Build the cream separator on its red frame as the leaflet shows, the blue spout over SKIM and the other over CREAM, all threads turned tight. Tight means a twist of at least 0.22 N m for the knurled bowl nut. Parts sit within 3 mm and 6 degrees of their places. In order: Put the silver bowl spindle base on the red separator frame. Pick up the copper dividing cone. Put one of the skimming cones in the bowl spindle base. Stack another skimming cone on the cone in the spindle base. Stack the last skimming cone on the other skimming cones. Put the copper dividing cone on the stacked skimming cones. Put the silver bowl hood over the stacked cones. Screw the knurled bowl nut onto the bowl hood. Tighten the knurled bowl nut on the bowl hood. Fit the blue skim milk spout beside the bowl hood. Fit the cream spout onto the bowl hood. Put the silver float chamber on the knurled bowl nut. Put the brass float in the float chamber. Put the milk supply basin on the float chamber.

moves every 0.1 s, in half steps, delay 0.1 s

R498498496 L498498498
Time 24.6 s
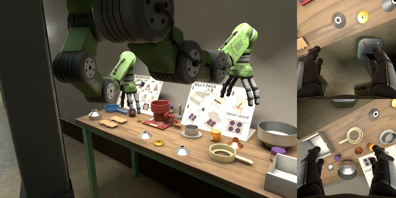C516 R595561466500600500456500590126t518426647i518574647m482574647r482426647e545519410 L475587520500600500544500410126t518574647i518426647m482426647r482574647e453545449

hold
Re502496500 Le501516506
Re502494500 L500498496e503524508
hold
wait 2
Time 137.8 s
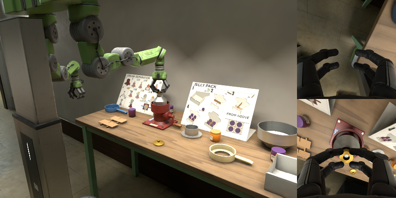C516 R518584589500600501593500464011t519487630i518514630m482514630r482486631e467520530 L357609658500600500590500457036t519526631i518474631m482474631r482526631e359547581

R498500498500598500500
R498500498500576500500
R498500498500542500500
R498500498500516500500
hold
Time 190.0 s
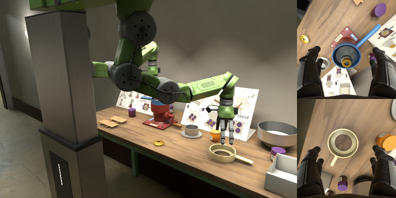C516 R588611482500600500515500599126t518426647i518574647m482574647r482427647e515548455 L507577588500600501497499600126t518574647i518426647m482426647r482574647e449539538

R493518493500504500500 L411560471
L419572465500496502500
R500502498 L426574462
L428574462498498500500
L432570463498498500500
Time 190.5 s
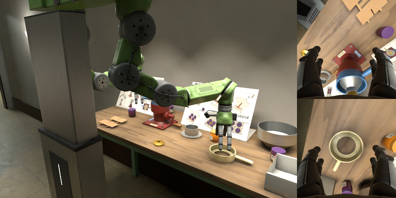C516 R586617479500600500520500598126t518426647i518574647m482574647r482427647e514550454 L482593580500600501493499600126t518574647i518426647m482426647r482574647e431552526

L443560470
L458544478
L475526485
L487514493
L494506497
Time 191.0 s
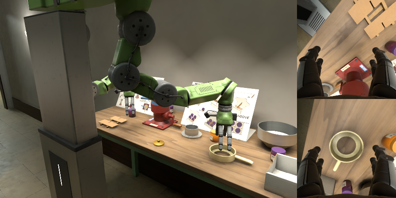C516 R586617479500600500520500598126t518426647i518574647m482574647r482427647e514550454 L469606573500600500492500600126t518574647i518426647m482426647r482574647e420559515

R498498500
Le495462493
Le495462493
Le495464493
Le495464493
Le495464493
R496498502 L500500498
hold
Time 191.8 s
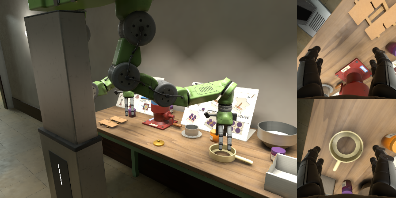C516 R586617479500600500520500598126t518426647i518574647m482574647r482427647e514550454 L469607572500600500492500600126t518574647i518426647m482426647r482574647e420560515

L498500500
hold
hold
R500516498e504494500 Le498488498
R500534496
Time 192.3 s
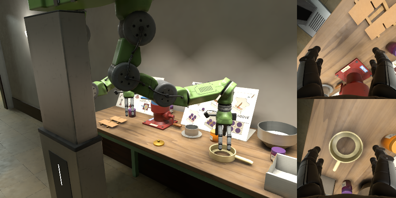C516 R586617480500600500520500598126t518426647i518574647m482574647r482427647e513550454 L469607573500600500492500600126t518574647i518426647m482426647r482574647e420560515

R500550496
R500558496
R500548498
R498534500
R498520500
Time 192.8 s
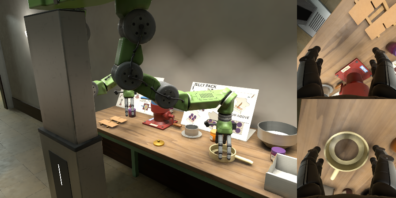C516 R586628479499600500520500598126t518426647i518574647m482574647r482427647e515552454 L469607572500600500492500600126t518574647i518426647m482426647r482574647e420558515

R496512498
hold
hold
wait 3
Rt500505500i500495500m500495500r500504500
hold
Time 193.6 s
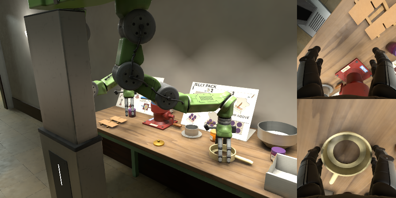C516 R586632479500600500520500598126t518426647i518574647m482574647r482427647e515553454 L469607573500600500492500600126t518574647i518426647m482426647r482574647e420558515

Rt500504500i500495500r500504500
Rt500503500i500496500m500497500r500503500
Rt500503500i500496500m500496500r500503500
Rt500503500i500496500r500503500
Rt500503499i500496499m500497499r500503499
Ri500496499m500497499r500503499
Rt500503500i500501500m500496500r500499500
Rt500499501i500497501m500499501r500502501
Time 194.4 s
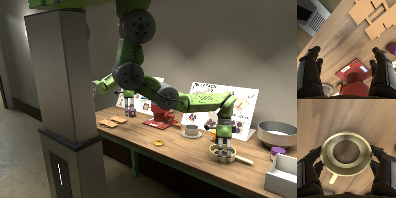C516 R586632479500600500520500598112t518436646i518564646m482564647r482435646e515553454 L469607573500600500492500600126t518574647i518426647m482426647r482574647e420558514

Rt500506502i500487502m500489502r500513502
Rt500514502i500477502m500479502r500523502
Rt500519502i500470501m500472501r500529502
Rr500529502
R498488500
R498470502
R493450513500502500500
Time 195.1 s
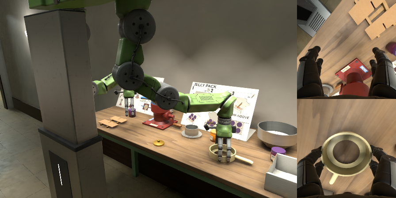C516 R586631479500600500520500598108t518437647i518562646m482561647r482437647e515553454 L469607573500600500492500600126t518574647i518426647m482426647r482574647e420558514

R479432530500506500500
R467424551500514500500
R457428568500522500500
R449434579500530500500
R447440583500536500500
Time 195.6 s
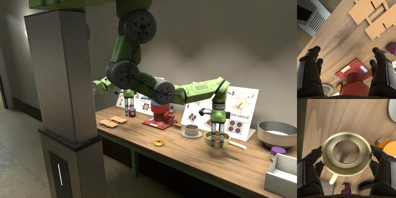C516 R581615489500600500529500596108t518437647i518562646m482561647r482437647e511548455 L469607572500600500492500600126t518574647i518426647m482426647r482574647e420558514

R449444583502538502500
R449448579502538502500
R452452577500540502500
R452454573500540500500e501484526 Le500498500
R454454572502540500500e501488526
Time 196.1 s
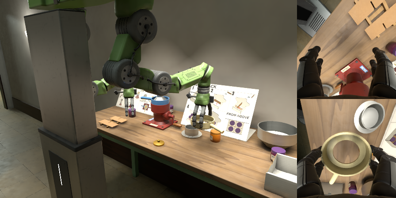C516 R569602508500600500556500583108t518437647i518562646m482561647r482437647e508540460 L469607573500600500492500600126t518574647i518426647m482426647r482574647e420558515

R457458568502538502500e503488528
R457456568502538502500e505484533
R457460566500540500500e504484535
R459458566500540500500e504482537
R457458566502540500500e504480539
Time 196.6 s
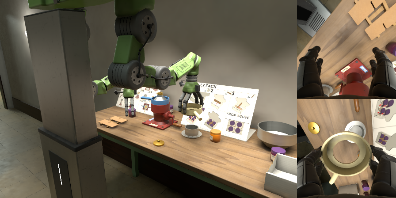C516 R556590528500600500584500554108t518437647i518562646m482561647r482437647e508536468 L469607573500600500492500600126t518574647i518426647m482426647r482574647e420558514

R457458566502538500500 Le502506502
R457458566500538502500
R457456568500540502500
R454456572500540500500
R452458575502540500500
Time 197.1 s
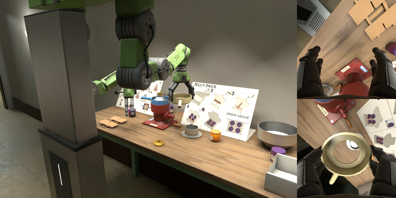C516 R546581544500600500597500525108t518437647i518562646m482561647r482437647e509528479 L469607573500600500492500600126t518574647i518426647m482426647r482574647e420558514

R449460581502538500500
R445466587502538500500e495466568
R440478590500536500500e492480576 Le502500502
R440492590500530500500
R442504590502522500500
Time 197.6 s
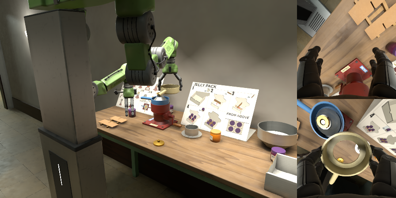C516 R531571568500600499599500486108t518437647i518562646m482561647r482437647e507519496 L469607573500600500492500600126t518574647i518426647m482426647r482574647e420559514

R447512581502512500500
R457514564
R472512541504500500500
R486508523504500500500
R495504508
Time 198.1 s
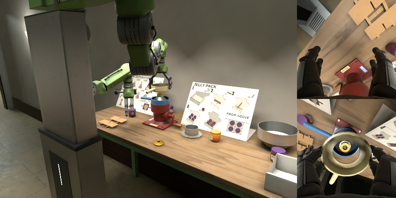C516 R519574588500600499597500476108t518437647i518562646m482561647r482437647e504513512 L468607573500600500492500600126t518574647i518426647m482426647r482574647e420558514

hold
R500498496
hold
hold
hold
hold
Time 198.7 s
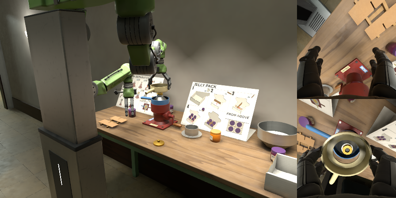C516 R518574589500600500597500476108t518437647i518562646m482561647r482437647e504513513 L469607573500600500492500600126t518574647i518426647m482426647r482574647e420558514

hold
hold
hold
R501498494
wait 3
R503516494500502500500 Le500488500
R503536492
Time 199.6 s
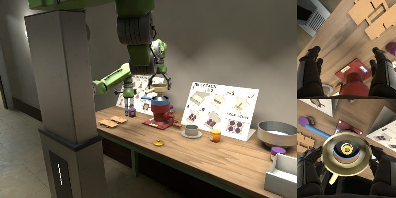C516 R518574589500600500597500476108t518437647i518562646m482561647r482437647e504513513 L469607573500600500492500600126t518574647i518426647m482426647r482574647e420558514

R503548492
R503550494
R500538496
R500526498
R498514498
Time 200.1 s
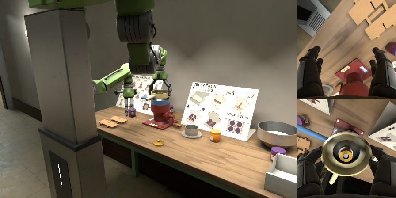C516 R519586588500600500597500475108t518437647i518562646m482561647r482437647e504518512 L469607573500600500492500600126t518574647i518426647m482426647r482574647e420557514

R498510496
Rt500516501r501529502
R500500496
hold
hold
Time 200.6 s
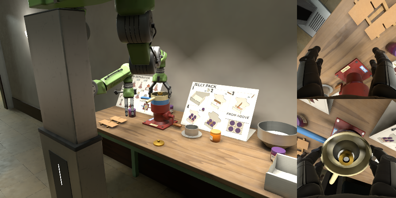C516 R518589588500600500597500475108t519437647i518562646m482561647r482437647e504519512 L469607573500600500492500600126t518574647i518426647m482426647r482574647e420557514

hold
R500498498
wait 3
R500498498t500508501i500485502m500487502r500515502
R500500498t499500500i500500501m500500501r500500501
Rt500499500i500501500m500501500r500499500
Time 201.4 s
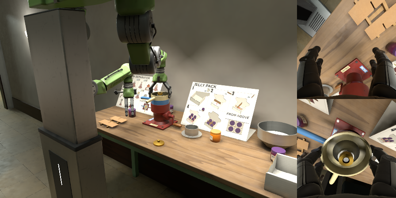C516 R519589589500600500597500475109t519437647i518562646m482562647r482436647e504519513 L469607573500600500492500600126t518574647i518426647m482426647r482574647e420557514

Rt500499500i500501500m500501500r500499500
Rt500498500i500501500m500501500r500498500
R500496496t500498500i500502500m500502500r500498500
R500478496t500492500i500509500m500508500r500492500e500508498 Le502498502
R503456492t500492500i500509500m500509500
R513438473
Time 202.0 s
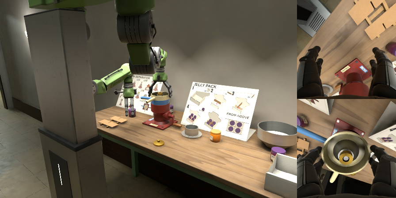C516 R519586589500600500597500475125t518429647i518570646m482570647r482428647e504520513 L469607573500600500492500600126t518574647i518426647m482426647r482574647e420557514

R527432451500498500500
R544448426500496500500
R556470411498494500500
R560490406498492500500e517526433 Le502498502
R562506406498492500500e517530437
